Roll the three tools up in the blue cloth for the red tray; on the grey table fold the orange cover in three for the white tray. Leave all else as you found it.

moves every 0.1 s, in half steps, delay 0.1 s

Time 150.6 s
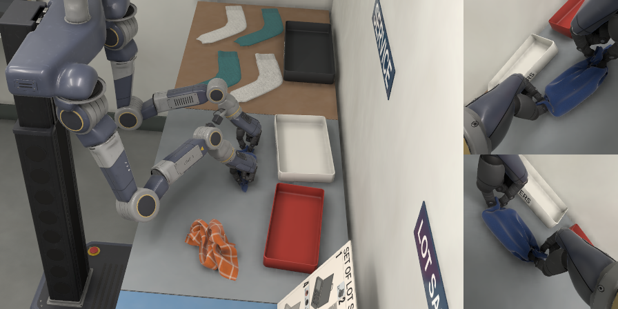C539 R523841634504600500597496525000t516538623i517555623m506545563r490543556l478542551e449804565 L527840674502600500403502523000t514464625i517449625m506455563r490457556l478458551e428813683

hold
hold
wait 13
R500502500 L500498500
R500500500
R500496500 L500494500
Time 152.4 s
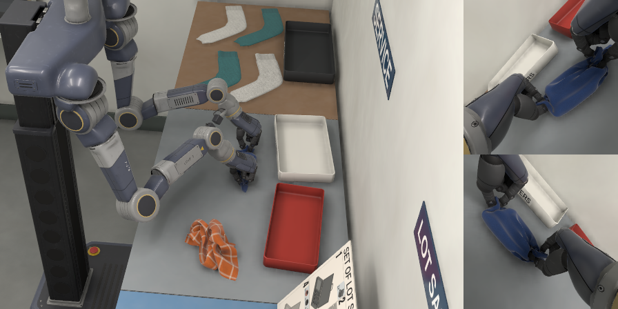C539 R523841634504600500597497525000t516538623i517555623m506545563r490543556l478542551e449804565 L528840674502600500403502523000t514464625i517449625m506455563r490457556l478458551e429813683

R499488498500502500500 L497488500500502497500
R499478498500504497500 L497480500500504497500
R497468500 L497472503499506496500
R496464498500504497500 L497466503500508494500
R497464497500504497500 L497466503500508494500
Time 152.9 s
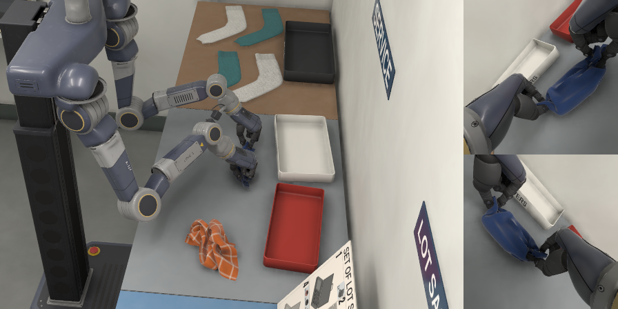C539 R523835634505600500597495522000t516538623i517555623m506545563r490543556l478542551e450803565 L527834674505600500404505527000t514464625i517449625m506455563r490457556l478458551e429813683

R499472498500504497500 L498472501499506496500
R499480498 L498482501499504498500
hold
R497496500 L499496498500502500500
hold
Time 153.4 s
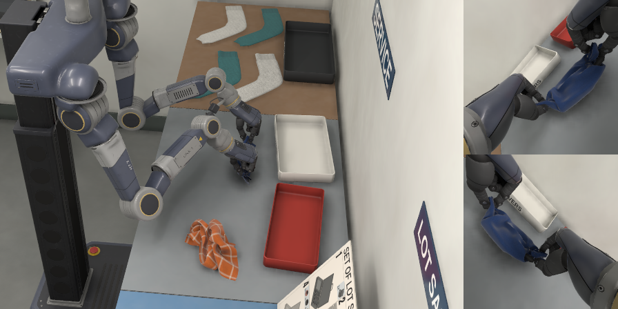C539 R523831634507600500598494521000t516538623i517555623m506545563r490543556l478542551e451803566 L528830675507600499405507531000t514464625i517449625m506455563r490457556l478458551e430813683

hold
hold
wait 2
R501478492499500496500 L502478493500500497500
R506456482498502494500 L504456483499500493500
R511448470499502493500e511488483 L511450470499500493500
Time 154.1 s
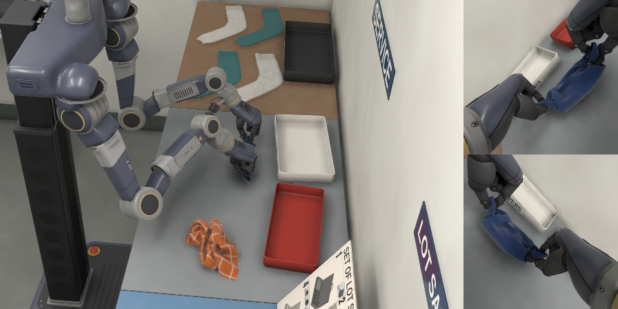C539 R524827633508600499598492521000t516538623i517555623m506545563r490543556l478542551e452802565 L528827674508600499405508531000t514464625i517449625m506455563r490457556l478458551e432813682

R518452459499500493500 L518454459499500493500
R524458445499500493500 L526458447499502493500
R529464436499502493500 L529462436499502493500
R531468432499502493500 L533468430499500493500
R533472430498502491500 L534474429499502490500e532488470
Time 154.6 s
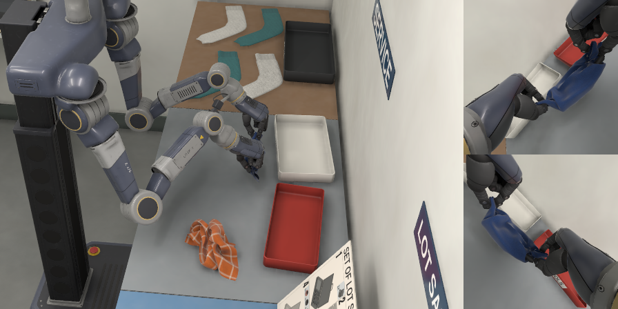C539 R531816619515599498597486519000t516539623i517555623m506545563r490543556l478542551e451800558 L535816660515599498406514532000t514464625i517449625m506455563r490457556l478458551e441811678

R534482429498502491500 L537482429499502490500
R536490428499502490500e485494470 L539490428498502491500
R537496426499502490500 L539496428498502491500
R536500428498502491500 L537498426498502491500
R536500428498502491500 L539498428498502491500
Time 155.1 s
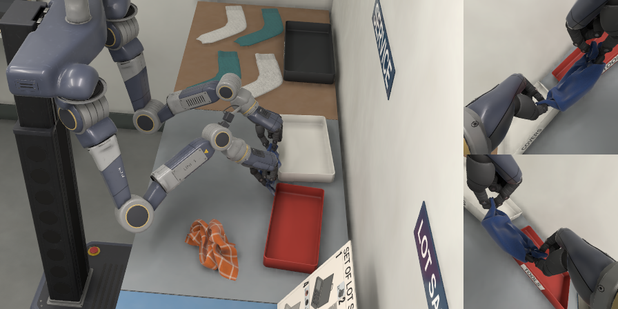C539 R541813599523597496596478518000t516539623i517555623m506545563r490543556l478542551e447799551 L547813640522597497408522533000t515464625i517449625m506455563r490457556l478458551e448807670

R539498428499502493500 L540498427499502490500
R539498428499502493500 L539500428499500490500
R537500426499502490500e495486475 L539500428497502490500
R537500429499502490500 L540500430497502490500
R538502434498502491500 L540502432499502490500
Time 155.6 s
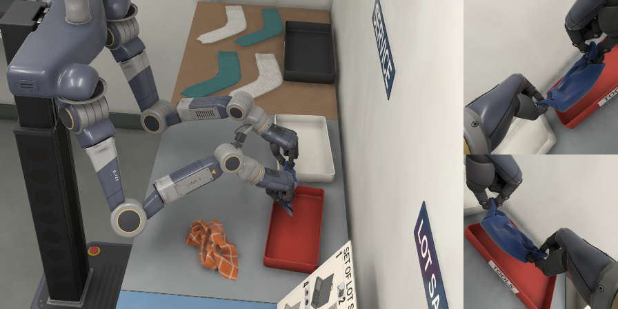C539 R553813579530595495594471517000t516539623i517555623m506545563r490543556l478542551e445796545 L558813619530595495411530535000t515464625i517449625m506455563r490457556l478458551e456801662

R540510442498502488500 L543510443498502488500
R541520452498500488500 L544520453498500488500
R537530466498500491500 L538532468497500490500
R529538481499500493500 L529540481496500493500
R512544492 L515546496
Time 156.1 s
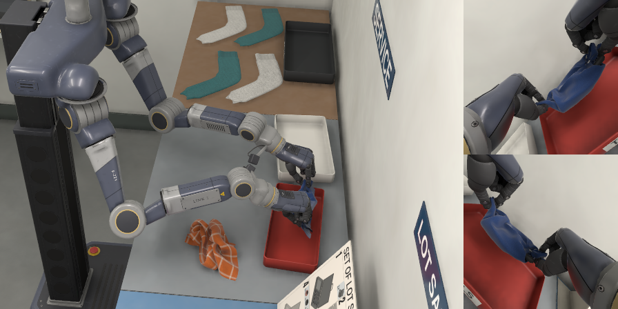C539 R564819565537593494592464517000t516539622i517555623m506545563r490543556l478542551e446795543 L570819605538592494414537535000t515464625i517449625m506455563r490457556l478458551e462794657

R497548500500500500500 L500548500500500500500
R487546503501502504500 L487546503501500504500
R480542504501502507500 L478542505501500507500
R474536506501500507500e490506501 L472538508501500507500
R471532506501500510500 L472532508502500509500
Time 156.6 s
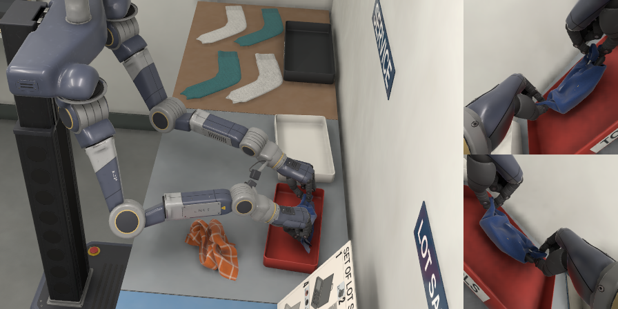C539 R562831565535594494593467516000t516539622i517555623m506545563r490543556l478542551e443797545 L569831605535594495413534535000t515464625i517449625m506455563r490457556l478458551e460796658

R471526506501500510500 L472528508501500510500
R474522506501500507500 L475522505499500508500
R481514506502500506500 L481516506501500507500
R487508503501500504500 L485508504
Rt500507498i500494498
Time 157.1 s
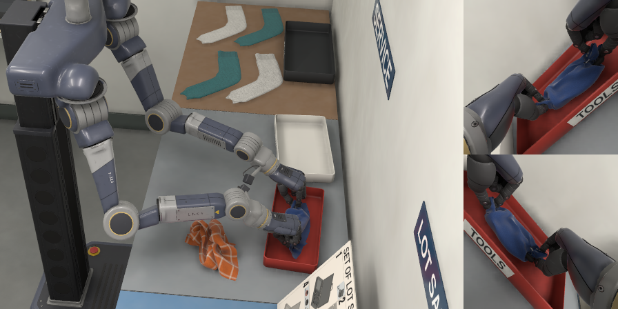C539 R556838566528596496595473515000t516539622i517555623m506545563r490543556l478542551e440799546 L562838606528596495411528535000t515464625i517449625m506455563r490457556l478458551e458798659

R497500503t500502500i499498500
hold
Rt500503499m500500501
Ri501496499r500500501
Rt501504499
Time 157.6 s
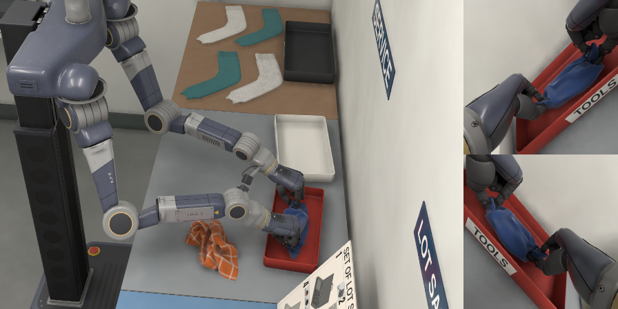C539 R556838566528596495595473515000t515538623i516556624m506545563r490543556l478542551e440799546 L562838606528596496411527535000t515464625i517449625m506455563r490457556l478458551e458799660

L498498504
hold
hold
hold
hold
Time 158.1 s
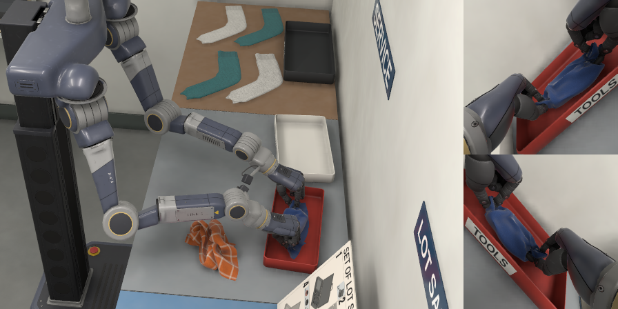C539 R556838566528596495595473515000t515538623i517556624m506545563r490543557l478542551e440799546 L562838606528596496411527535000t515464625i517449625m506455563r490457556l478458551e458799660

Rt500502499i500498499m500500501l500500501 Lt502482494i503517493m500500501r500500501l500500501
Rt500495500i499505500m500500502r500499504l501498502 Lt501494497i500502498m500501505r500501502
Rt500487501i499513501m500499507l501498505 Lt501508499i499486500m500502508r500501505l501501504
Rt500485501i499515501m500499509r500498507l501498507 Lt500514500i497477501m500500506r500502505l501502505
Ri499511501 Lt500516500i498478499m500499505
Rm500500505r500499505 Lt500509500i499489499m500499503r500500502
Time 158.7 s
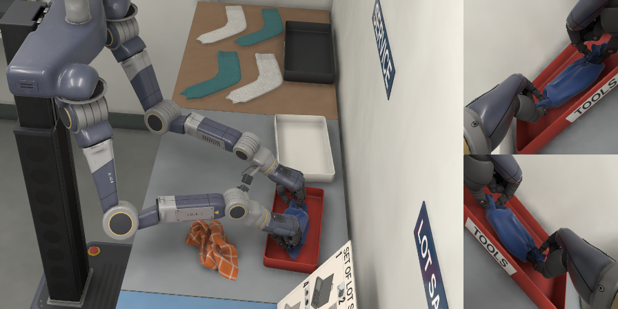C539 R556838566528596495595473515015t515527624i516569625m507543571r490541563l479539557e440799546 L562838606528596496411527535013t515473624i515433626m506456570r490458561l479460555e458799660

Rt500496500r500500502l500500502 Lt500503500i500499499r500500502l500500502
Rt500496501 Lm500500502r500500502
Lr500500502l500500502
Lr500500502
Rt500496501 Lm500501501
Lr500501501l500501501
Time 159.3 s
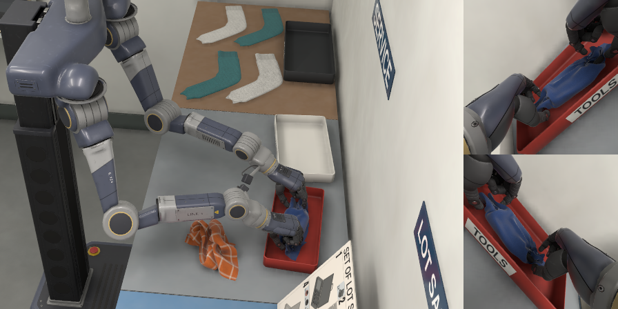C539 R556838566528596495595473515020t515523625i515571625m507543574r490540566l479539560e440799546 L562838606528596496411527535020t515478624i515428625m506457574r490460565l478461559e458799660

Lr500501501
Ll501501501
R497498500 L498498504
R497496500 L498494504
R497486500t499496500 L498484504500500500500
R499470498 L498470504
R495454497t500501500 L495456507
R487444498t500503500 L489446509
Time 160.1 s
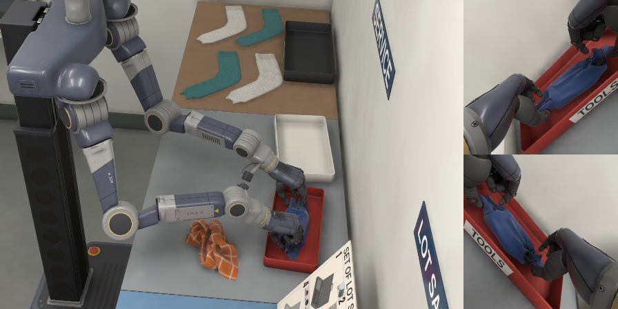C539 R555834565527596495595474515024t515519625i515571625m507543574r490540566l479539560e440798545 L562834607527596496410527535020t515478624i515428625m506457574r490460566l479461560e458799660

R473436496 L474440509
R455434493500498503500e480496480 L454434508
R440442485501496504500t500498500i500503500e468498477 L435440500501502504500t500503500i500497500
R430454473502496506500e458500481 L418456493501502507500
R424470462502494509500e449500483 L407470487501502510500
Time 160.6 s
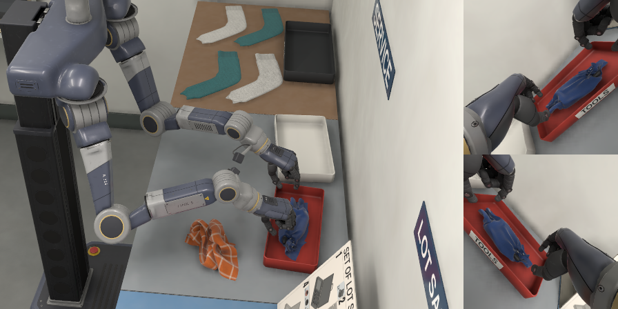C539 R545818562526596496595475517022t515521625i515573625m507544574r490540566l479539560e432799540 L550818608526596495410526536022t515479624i515427625m506457574r490460566l479461560e451803661

R419482453502490512500 L399482483502502512500
R416490448503490513500 L397490480500502513500
R418492446503490513500 L395492479500504513500
R419492448503490513500 L398492479502504512500
R423492450505492512500 L402492481502502512500
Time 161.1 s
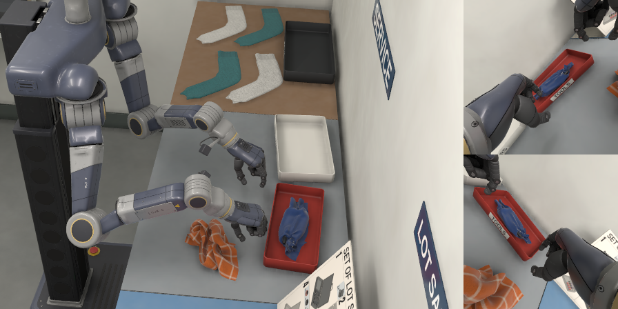C539 R522814548517599500596484524025t515520625i515574625m507544575r490540566l479539560e417799538 L523814602517599495409517539025t515481624i515425625m506457574r490460566l479461560e442807663

R435492458503494510500 L418494483501502510500
R454494471502494509500e476490487 L443496488499502508500
R473496484e487490488 L466496494500502506500
L486498499
R496500501 L496500501501500502500
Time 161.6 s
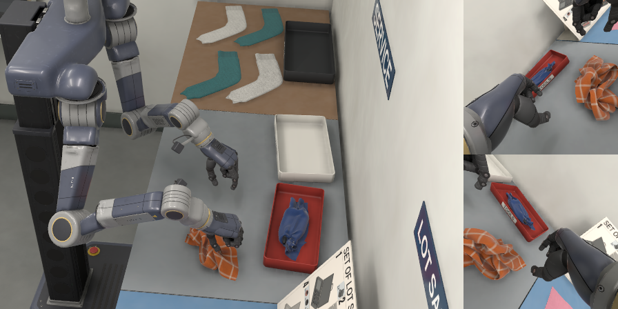C539 R509813539510599503595489528025t515520625i515574625m507544575r490540566l479539560e411798537 L507813599510599495409511540025t515481624i515425625m506457574r490460566l479461560e438808664

hold
R498498501
R502508499498498501500t500507500i500495500 L497504497502496506500t500494500i500504500
R508526494498496504500 L497516490504490517500
R514540488497494505500i500495500 L496522485506488526500i500504500e515480459
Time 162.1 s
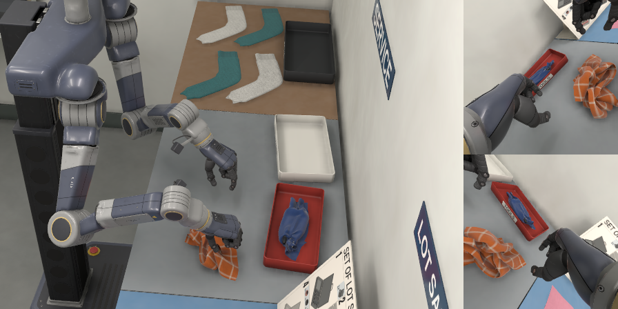C539 R510814539509600503595491529021t515523625i515572625m507544575r490540566l479539560e412798536 L506814598506600497408506538022t515478624i515427625m506457574r490460566l479461560e440807661

R515544487497494505500t500503499i500498500 L496524483508486528500t500497500i500504500
R515542490498496507500t501508498i501493499m500500498r500500499l500500499 L493524482508486528500t501500500i500499500
R512538490498496504500t500500499i500498500m499500500r500500501l501500500 L493524485508486528500t501495499i501504499l500500499
R509530492498496504500t500498500 L494526487509486526500t500499500i500502500l500499500
R506522495m500500501r500500501 L494528484508488525500t500495499i500505499
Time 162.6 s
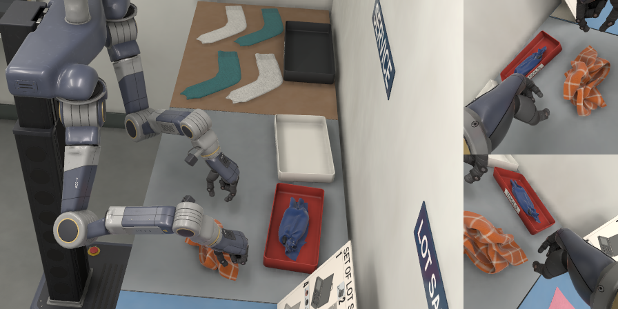C539 R514826535503600501594496534011t515530624i516566625m506543574r490540566l479539559e416797535 L504821593479598504406479525014t516473624i516431625m506457574r490460566l479461559e445800650

R503512497498498501500 L496530483505488522500t501491498i501509498m500500497r500500497l500500498
L496530483506490519500t500501500i500500501m500499500r500500501l500501500
L497526484504492515500t500498500i500501500r500500501
L498520488502494509500t499506502i499496502m500500502l500500501
L498510494501496504500
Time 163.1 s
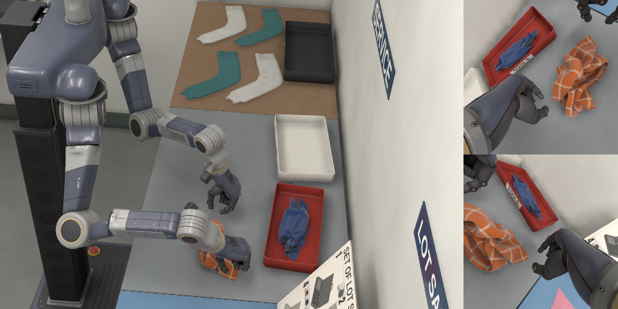C539 R515829534502600501594498535014t515526624i516567625m506544574r490540566l479539560e416797535 L503829588461592506409461515009t516470624i516435625m506456573r490460566l479461559e448795645

hold
L498500501t500502500
hold
hold
hold
L497500490
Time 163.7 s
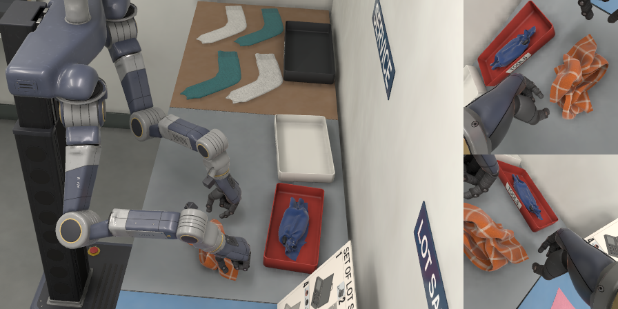C539 R515829534502600501594498535014t515526624i516567625m506544574r490540566l479539560e416797535 L502830588460591506410459513014t515474625i515433626m506457574r490460566l478461559e448794644

L495502478
L494504474498502501500
L494504474t500495500i500506500
L494502481t500494500i500507500
L497500487i500507500
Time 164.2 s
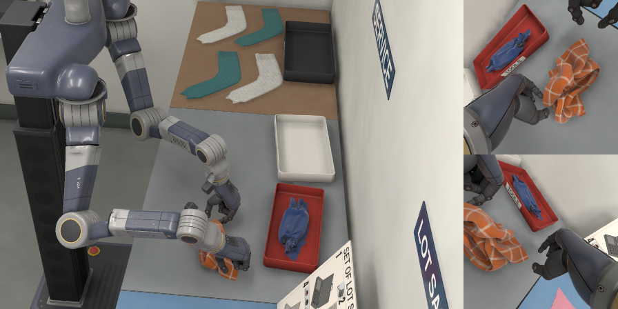C539 R515829534502600501594498535014t515526624i516567625m506544574r490540566l479539560e416797535 L502831581459591506410459514011t515472625i515435626m506457574r490460566l478461559e449791641

L498500494t500495500i501507500
Lt500495500i501507500
Lt500495500i501507500
Lt500495500i501507499
Lt500495500i501507498
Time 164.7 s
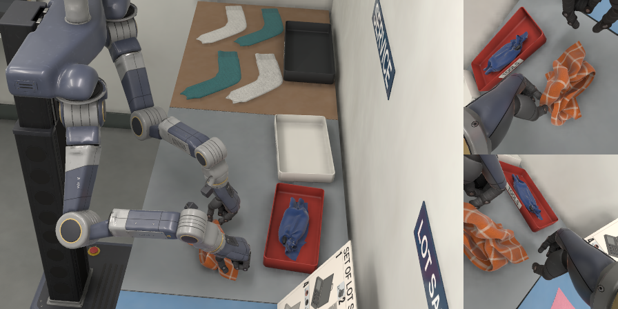C539 R515829534502600501594498535014t515526624i516567625m506544574r490540566l479539560e416797535 L501831580459591506410459514000t515464625i516446626m506457574r490460566l478461559e449791640

Lt500495500i501506498
Lt500494499
hold
Lt500490496i501509497m500500498r500500498l501500498
Lt501488495i502512496m500500497r500500497
Lm500500497l501499497
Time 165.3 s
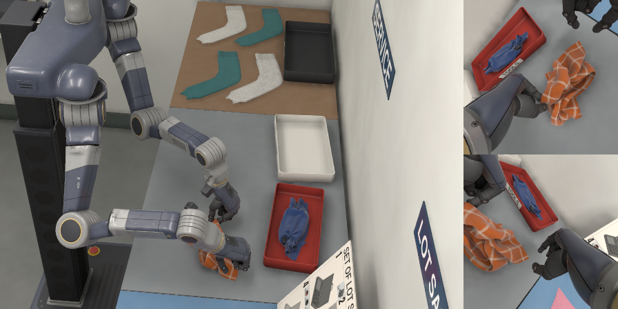C539 R515829534502600501594498535014t515526624i516567625m506544574r490540566l479539560e416797535 L501831580459591506410459514000t515462625i517449625m506457572r490460565l479461558e449791640

Lm500500497r500500497
Lt501486496m500500497r500500497l501500498
Li501510496m500500497l500500498
Lm500500497r500500497l500500498
Lm500500497l500500498
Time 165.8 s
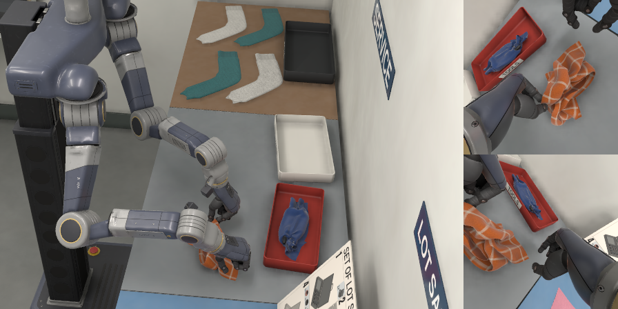C539 R515829534502600501594498535014t515526624i516567625m506544574r490540566l479539560e416797535 L501831580459591506410459514000t515462625i517450625m506457568r490460561l479460555e449791640

Lm500500497r500499497l500499498
Lm500500497r500499497l500499498
L500494503l500499498
L501486502499500498500m500499498r500499498
L507476502499500493500l500499499
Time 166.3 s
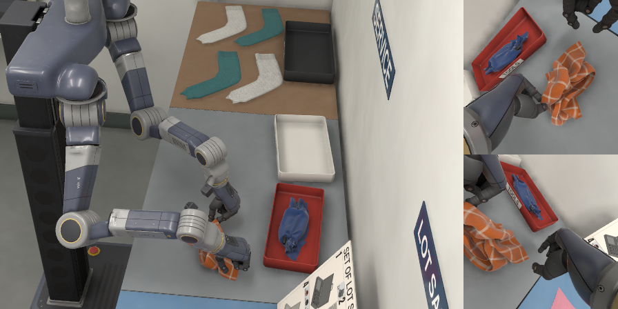C539 R515829534502600501594498535014t515526624i516567625m506544574r490540566l479539560e416797535 L502830580460591506410459514000t515462625i517449625m507456564r490459557l478459552e450790640

L510466502497502487500m500499499r499499499
L513454502496504480500m500499499r499498499
L515446503495504475500
L517440501494504471500
L520436499494506468500
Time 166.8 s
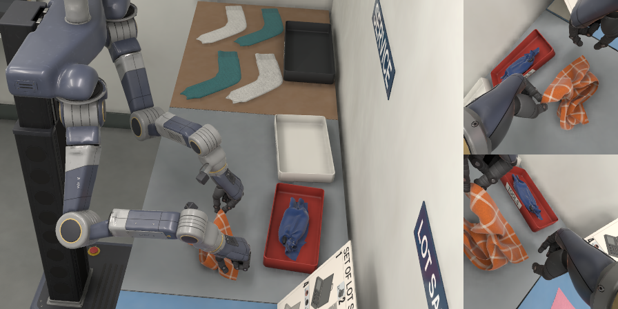C539 R515829534502600501594498535014t515526624i516567625m506544574r490540566l479539560e416797535 L507818580479598503404479518000t515462625i517450625m506455562r490457556l478458551e449792642

L521436498494506468500
L523440499494506471500
L517454499496504477500
L510468499497502484500
hold
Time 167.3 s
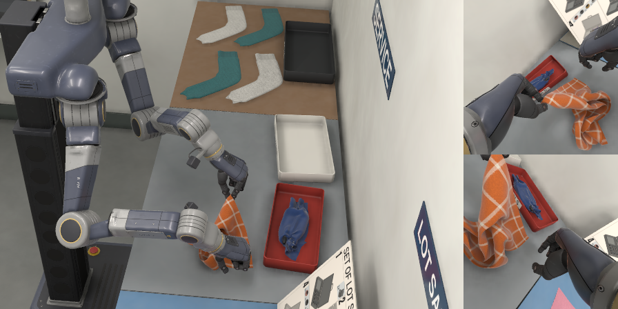C539 R515829534502600501594498535014t515526624i516567625m506544574r490540566l479539560e416797535 L513804579503600499403503523000t515462625i517450625m506455562r490457556l478458551e449793643

L500494503
hold
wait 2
R506494510503488503500t500495500i499505500 L495482507499516498500
R514490517507478505500 L492466509499532498500
R517486520508474506500 L493460511499536498500
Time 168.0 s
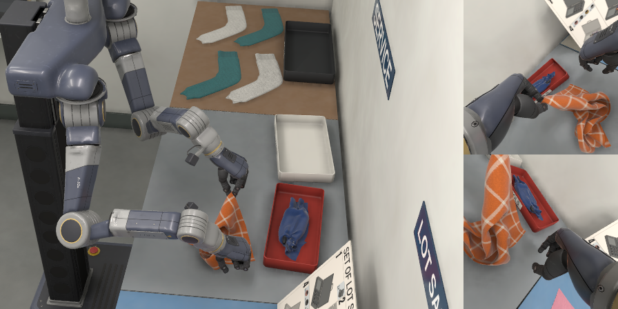C539 R516828536500600502591499541018t515524624i515570625m506544574r490540566l479539560e420794532 L513801579504600498405504531000t515462625i517450625m506455562r490457556l478458551e450793644

R517486520508474506500 L493460514499536498500
R517486520508472506500 L492458512499538498500
R515488521508472506500 L492458512499538498500
R515488521508474506500e548468483 L492458512499536498500
R516486518508474506500 L492460512499536498500
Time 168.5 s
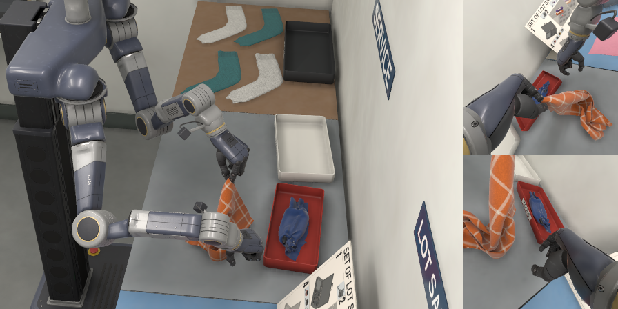C539 R520825541492599509578500563022t515522624i515572625m506544574r490540566l479539560e432787527 L511790582504600496422506562000t515462625i517450625m506455562r490457556l478458551e454792645

R514486517506474508500 L492460512499534498500
R513488518506478508500 L493464511499532498500
R510492515505484503500 L494472508499524498500
R506494510504488502500 L495482507500516500500
R502494506 L495490504498508501500
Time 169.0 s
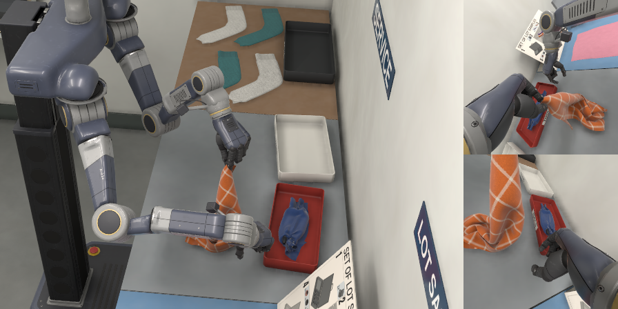C539 R524822545485598513564500577022t515522624i515572625m506544574r490540566l479539560e443781526 L510781584505600494442508581000t514462625i517450625m506455562r490457556l478458551e458789645

L497496503
L497498503500500500500
hold
hold
hold
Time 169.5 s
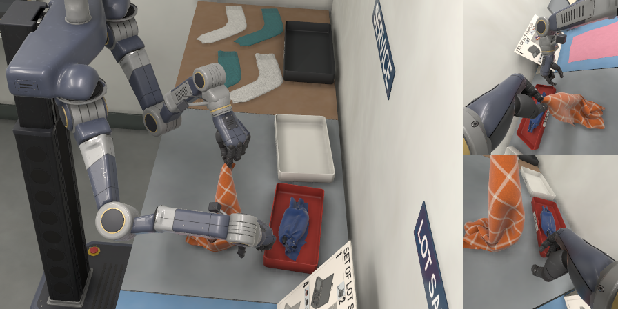C539 R524822545484598513563500578022t515522624i515572625m506544574r490540566l479539560e443780526 L510781584504600494444507583000t514462625i517450625m506455562r490457556l478458551e459789645

hold
hold
hold
hold
hold
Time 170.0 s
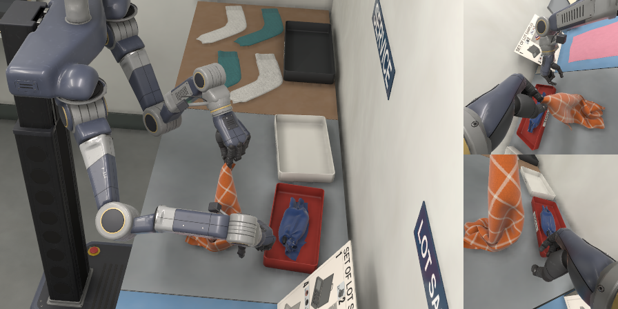C539 R524822545484598513563500578022t515522624i515572625m506544574r490540566l479539560e443780526 L510781584504600494444507582000t514462625i517450625m506455562r490457556l478458551e459789645

hold
hold
hold
hold
hold
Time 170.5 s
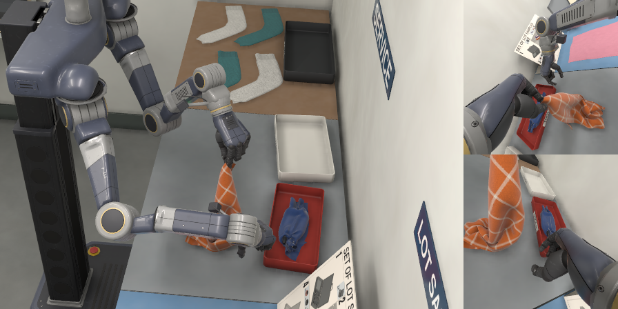C539 R524822545484598513563500578022t515522624i515572625m506544574r490540566l479539560e443780526 L510781584504600494444507582000t514462625i517450625m506455562r490457556l478458551e459789645

hold
hold
hold
hold
hold
